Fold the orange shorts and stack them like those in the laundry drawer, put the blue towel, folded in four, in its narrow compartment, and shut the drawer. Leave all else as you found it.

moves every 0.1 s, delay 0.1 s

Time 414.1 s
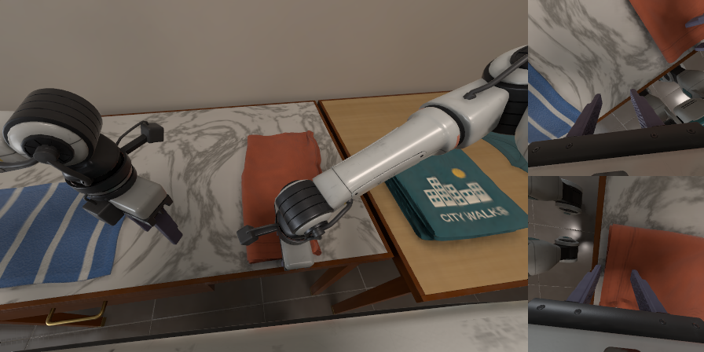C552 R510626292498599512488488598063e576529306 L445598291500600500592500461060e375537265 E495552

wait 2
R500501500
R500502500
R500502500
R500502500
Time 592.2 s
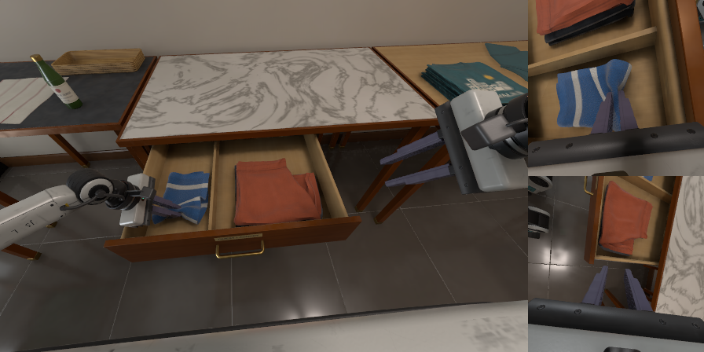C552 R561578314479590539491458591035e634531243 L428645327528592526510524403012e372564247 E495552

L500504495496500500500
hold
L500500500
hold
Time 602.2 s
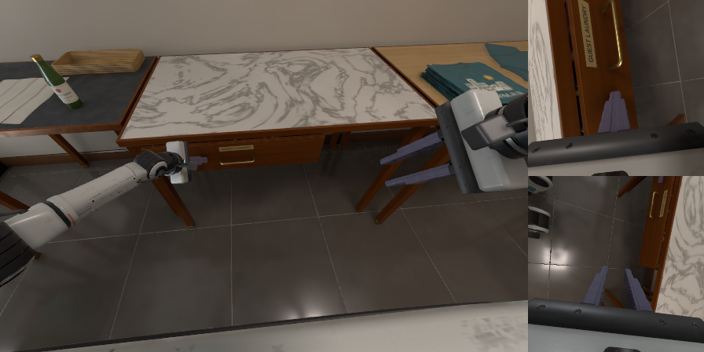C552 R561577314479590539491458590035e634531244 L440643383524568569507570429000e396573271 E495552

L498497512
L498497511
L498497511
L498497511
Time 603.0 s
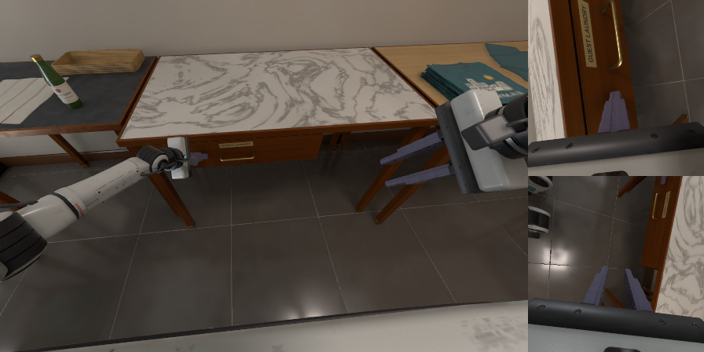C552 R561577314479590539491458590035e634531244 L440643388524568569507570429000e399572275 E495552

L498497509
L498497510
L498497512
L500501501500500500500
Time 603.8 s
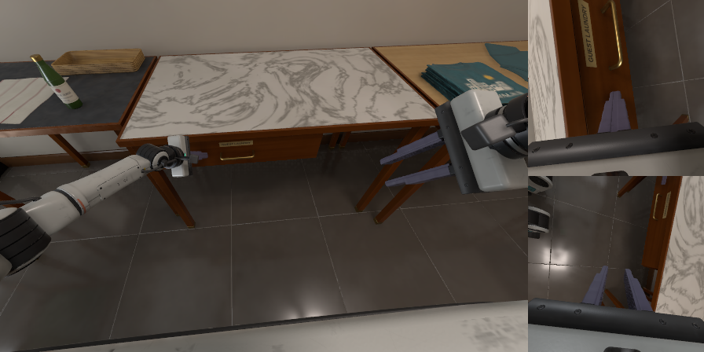C552 R561577314479590539491458590035e634531244 L439643389524569569507569428000e400571276 E495552

hold
L500494489500500500510
L500487476500500500507
L499483470
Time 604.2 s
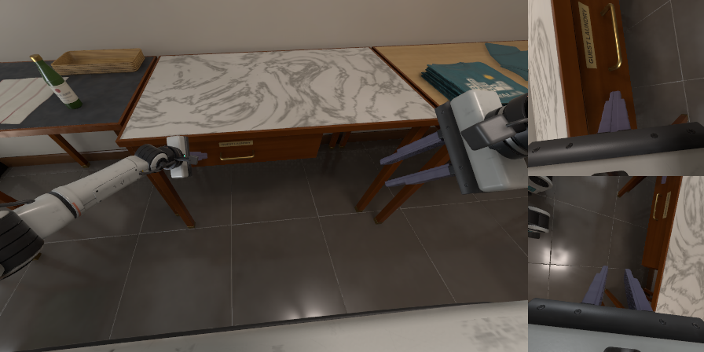C552 R561578314479590539491458591035e634531243 L440641386524569569507569428000e398571274 E495552

L499482470500500500513
L496480471498500499500
L493477472497500499517
L491476473496501499500
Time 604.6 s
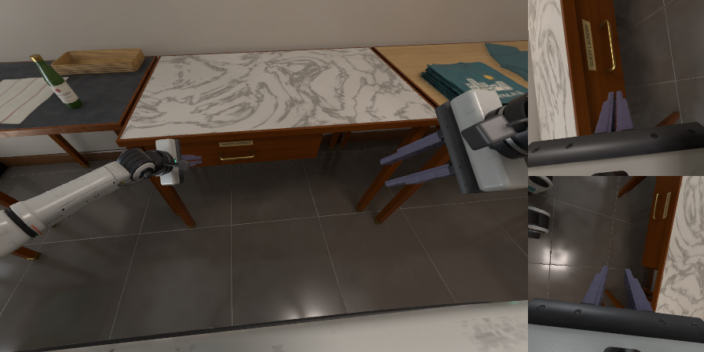C552 R561578314479590539491458591035e634531243 L438632373524569568508568428012e386569265 E495552

L491476473495501500508
L490475473495500500500
L491476473496500499508
L491476473496500499500
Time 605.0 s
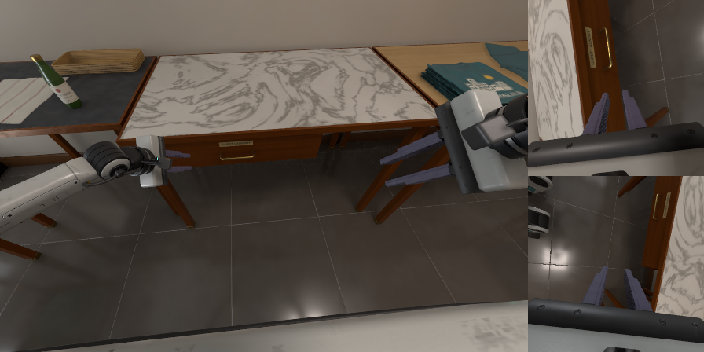C552 R561578314479590539491458591035e634531243 L434621361524573564508564423036e377563257 E495552

L491476473496501499507
L490475473496501500500
L490475473495500500508
L491476473495500499500
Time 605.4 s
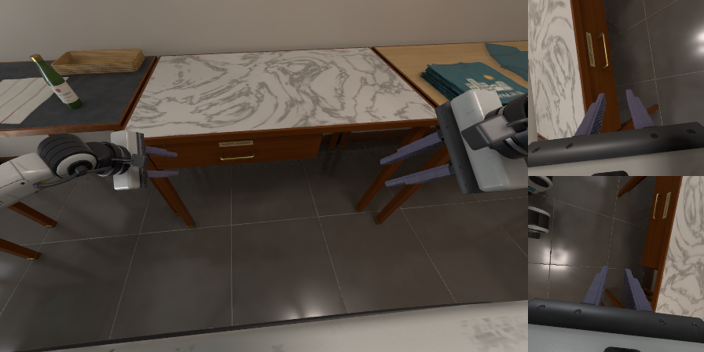C552 R561578314479590539491458591035e634531243 L430611349525577559508560420051e370555249 E495552

L491476473496500499508
L491476473496500499500
L492478475496500500500
L495486485497501500500
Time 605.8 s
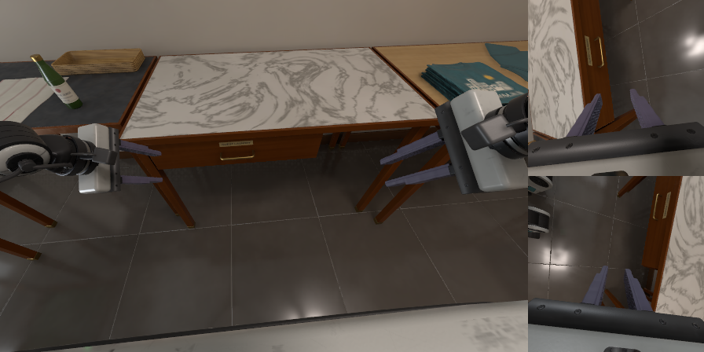C552 R561577314479590539491458591035e634531243 L426600337525580555509554417060e364547241 E495552

L498495495
hold
hold
hold
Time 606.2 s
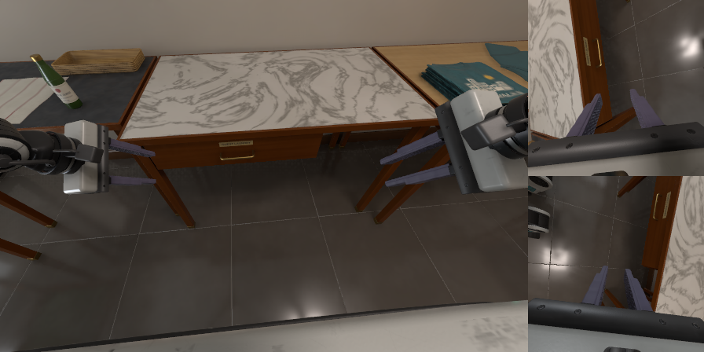C552 R561578314479590539491458591035e634531243 L425598334526581553508553416060e363544238 E495552

hold
hold
hold
hold
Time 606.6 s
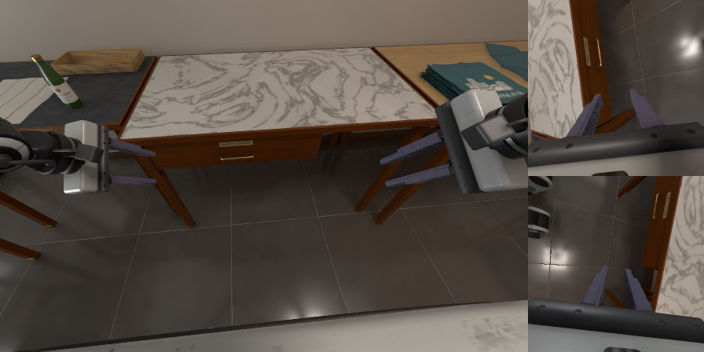C552 R561577314479590539491458591035e634531243 L425598335526581553508553416060e363544238 E495552

hold
hold
hold
hold
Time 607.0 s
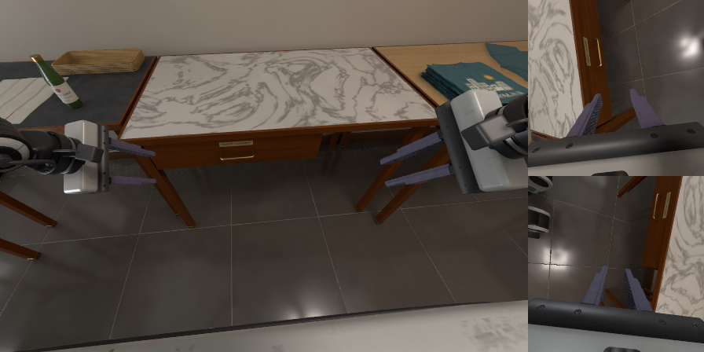C552 R561577314479590539491458591035e634531243 L425598335526581553508553416060e363544238 E495552

done
